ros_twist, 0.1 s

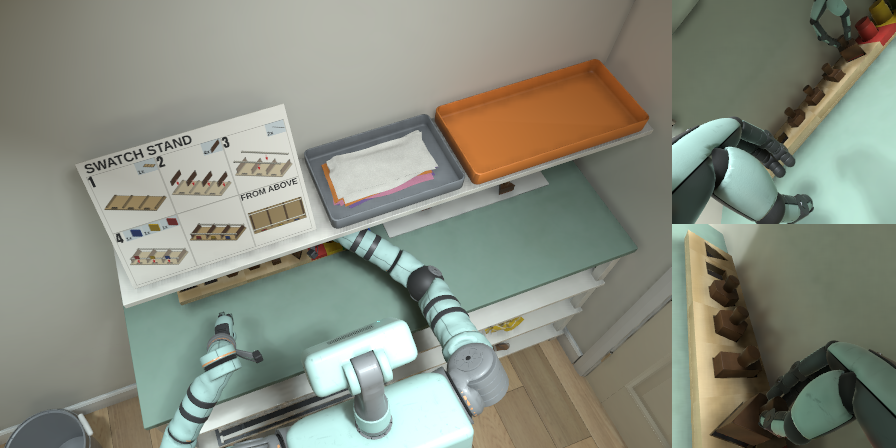R 669 0 73, 7 8 -99, 75 66 10, 10, tips 13 26 104, 18 48 106, 4 50 105. L 457 230 104, 21 -2 -98, -97 9 -21, 29, tips 13 -19 104, 18 -60 105, 3 -60 105. Base. Camera -142 106 1449, 51 -15 -85, -34 -94 -4

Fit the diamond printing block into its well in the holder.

right_twist: {linear: {x: 0.002, y: 0.000, z: -0.016}, angular: {x: 0.00, y: 0.00, z: 0.00}}
right_gripper: {position: 0.000}
right_thumb: {thumb_x: 0.000, thumb_y: 0.000, thumb_z: 0.000}
right_index: {index_x: 0.000, index_y: 0.000, index_z: 0.000}
right_middle: {middle_x: 0.000, middle_y: 0.000, middle_z: 0.000}
left_twist: {linear: {x: 0.000, y: 0.000, z: 0.000}, angular: {x: 0.00, y: 0.00, z: 0.00}}
left_gripper: {position: 0.029}
left_thumb: {thumb_x: 0.000, thumb_y: 0.000, thumb_z: 0.000}
left_index: {index_x: 0.000, index_y: 0.000, index_z: 0.000}
left_middle: {middle_x: 0.000, middle_y: 0.000, middle_z: 0.000}
cmd_vel: {linear: {x: 0.000, y: 0.000}, angular: {z: 0.00}}
